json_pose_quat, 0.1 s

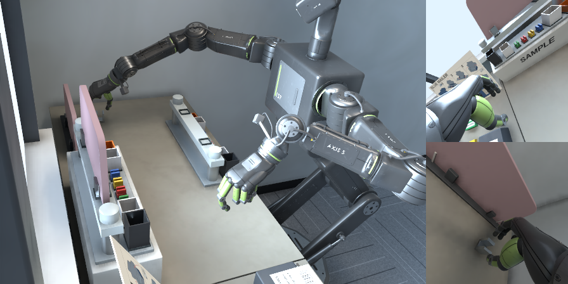R 652 -463 65, -2 -30 -95, 100 -6 0, 43, tips 15 17 125, 24 76 126, 6 76 125, -10 40 66, -21 39 60. L 412 361 224, 0 1 -100, -99 -13 0, 51, tips 15 -14 124, 24 -80 125, 6 -80 125, -10 -41 66, -21 -39 60. Base. Camera 793 1056 879, -33 -78 -53, -94 33 10
{"right": {"position": [0.652, -0.463, 0.065], "rotation": [0.104, 0.721, 0.676, -0.109], "gripper": 0.043, "thumb": [0.015, 0.017, 0.125], "index": [0.024, 0.076, 0.126], "middle": [0.006, 0.076, 0.125], "ring": [-0.010, 0.040, 0.066], "little": [-0.021, 0.039, 0.060]}, "left": {"position": [0.412, 0.361, 0.224], "rotation": [0.003, -0.751, 0.660, 0.004], "gripper": 0.051, "thumb": [0.015, -0.014, 0.124], "index": [0.024, -0.080, 0.125], "middle": [0.006, -0.080, 0.125], "ring": [-0.010, -0.041, 0.066], "little": [-0.021, -0.039, 0.060]}, "base": [0.000, 0.000, 0.000]}

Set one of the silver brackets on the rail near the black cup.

{"right": {"position": [0.651, -0.462, 0.065], "gripper": 0.044, "middle": [0.006, 0.076, 0.126], "little": [-0.021, 0.039, 0.059]}, "left": {"position": [0.413, 0.361, 0.224], "thumb": [0.015, -0.013, 0.124], "ring": [-0.010, -0.041, 0.065], "little": [-0.021, -0.039, 0.059]}}
